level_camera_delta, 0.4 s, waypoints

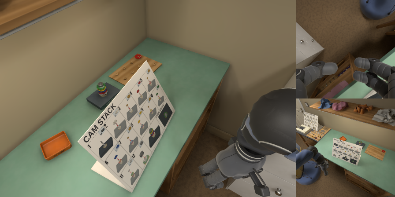R 206 564 180, 0 100 0, -99 0 -17, 33, tips 0 -28 159, 15 27 160, -15 27 160. Base. Camera 738, -3 75 66, 100 3 0

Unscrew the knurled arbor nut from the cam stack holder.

R500500501500500500499t500500500i500500501m500500501 B521449532
